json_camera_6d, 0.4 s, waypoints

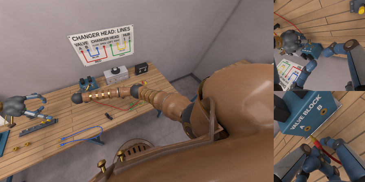R -487 34 901, -29 -6 95, 32 94 15, 0, tips 0 23 141, 15 -1 181, 0 -22 105, -13 1 180. L -666 100 660, 39 7 92, -50 85 14, 26, tips 0 23 163, 146 0 157, 0 -22 163, -143 0 160. Base. Camera 808, 0 -58 -81
{"right": {"position": [-0.487, 0.034, 0.901], "rotation": [0.902, -0.347, 0.255, 0.318, 0.936, 0.151], "gripper": 0.000, "thumb": [0.000, 0.023, 0.141], "index": [0.015, -0.001, 0.181], "middle": [0.000, -0.022, 0.105], "ring": [-0.013, 0.001, 0.180]}, "left": {"position": [-0.666, 0.100, 0.660], "rotation": [0.771, 0.519, -0.368, -0.504, 0.851, 0.144], "gripper": 0.026, "thumb": [0.000, 0.023, 0.163], "index": [0.146, 0.000, 0.157], "middle": [0.000, -0.022, 0.163], "ring": [-0.143, 0.000, 0.160]}, "base": [0.000, 0.000, 0.000]}

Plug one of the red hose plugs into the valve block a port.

{"right": {"position": [-0.492, 0.030, 0.904], "rotation": [0.925, -0.308, 0.222, 0.280, 0.948, 0.148], "gripper": 0.000, "thumb": [0.000, 0.034, 0.122], "index": [0.004, 0.000, 0.176], "middle": [0.000, -0.025, 0.108], "ring": [-0.003, 0.000, 0.174]}, "left": {"position": [-0.666, 0.100, 0.660], "rotation": [0.771, 0.519, -0.368, -0.504, 0.851, 0.145], "gripper": 0.026, "thumb": [0.000, 0.024, 0.163], "index": [0.146, 0.000, 0.158], "middle": [0.000, -0.023, 0.163], "ring": [-0.147, 0.000, 0.157]}, "base": [0.000, 0.000, 0.000]}
